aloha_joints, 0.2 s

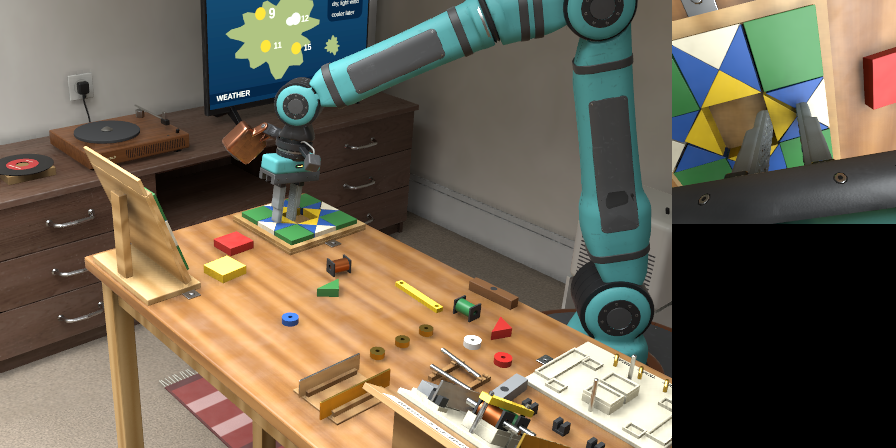R joints 38 7 110 7 57 41, 594 -386 34, 15 2 -99, 98 12 15, 25. Base. Camera 1343 897 702, -51 -75 -42, -83 55 3
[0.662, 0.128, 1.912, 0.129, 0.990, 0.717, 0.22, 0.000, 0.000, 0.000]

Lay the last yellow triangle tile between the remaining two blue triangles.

[0.661, 0.130, 1.912, 0.128, 0.991, 0.719, 0.34, 0.000, 0.000, 0.000]
